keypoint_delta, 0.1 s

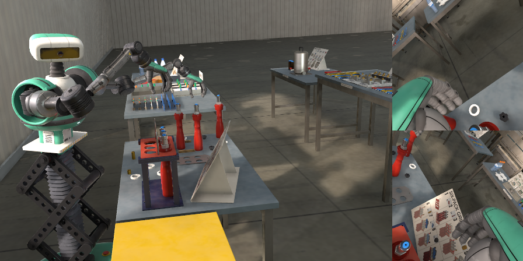R -180 307 1721, 5 100 2, 79 -5 61, 38, tips 15 20 125, 21 73 126, 4 73 126, -12 74 122, -28 76 109. L -17 458 2309, 0 100 0, -99 0 -13, 48, tips 15 -16 124, 21 -78 125, 4 -78 126, -13 -79 122, -28 -80 110. Base. Camera 799, -2 28 96, 100 5 0

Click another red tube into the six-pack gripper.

R500500500497500497504500503t500500500m500500500r500500500l500500500 L497510501496500500505500501t500500500i500500500m500500500r500500500l500500500 B500500500
